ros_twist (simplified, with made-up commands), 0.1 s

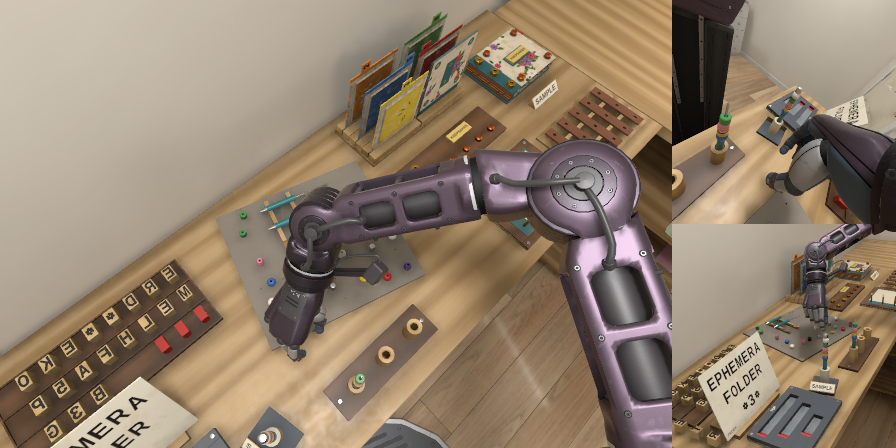R 383 46 117, -18 -12 -98, -55 84 0, 17, tips 13 19 105, 13 60 105, 6 37 62, -9 34 55, -18 33 50. Camera 269 70 737, 39 -18 -90, -37 -93 3

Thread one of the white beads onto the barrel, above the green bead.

twist: {linear: {x: 0.145, y: 0.051, z: -0.080}, angular: {x: 0.02, y: -0.02, z: -1.08}}
gripper: {position: 0.017}
thumb: {thumb_x: 0.000, thumb_y: 0.000, thumb_z: 0.000}
index: {index_x: 0.000, index_y: 0.000, index_z: 0.000}
middle: {middle_x: 0.000, middle_y: 0.000, middle_z: 0.000}
ring: {ring_x: 0.000, ring_y: 0.000, ring_z: 0.000}
little: {little_x: 0.000, little_y: 0.000, little_z: 0.000}
